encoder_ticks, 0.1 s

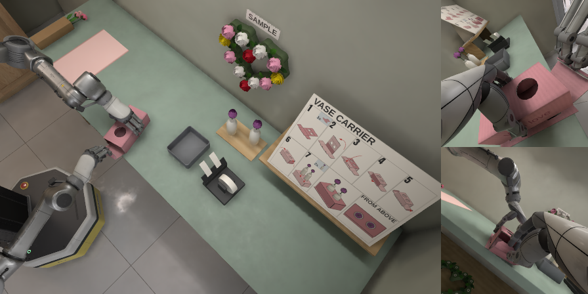R joints 6 33 -43 109 -8 -10 37, 562 -70 855, 52 47 -72, 54 48 70, 8, tips 16 38 134, 24 63 135, 6 62 135, -11 63 132. L joints 46 31 -57 94 44 -54 18, 676 26 845, 3 -4 -100, -68 73 -5, 88, tips 10 2 134, 25 -102 135, 7 -103 135, -11 -103 132. Torso joints 760. Base. Camera 858 -641 1930, 13 38 -91, 95 -32 0
2120,2425,1555,3289,1954,1932,2466,8,16,38,134,24,63,135,6,62,135,-11,63,132,2572,2399,1403,3119,2545,1433,2251,88,10,2,134,25,-102,135,7,-103,135,-11,-103,132,760,0,0,2048

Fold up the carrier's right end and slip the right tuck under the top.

2132,2418,1551,3282,1956,1923,2466,9,16,38,134,24,63,135,7,63,135,-11,63,132,2572,2399,1403,3118,2546,1434,2250,73,7,-15,135,25,-93,136,7,-98,135,-11,-100,132,760,0,0,2048
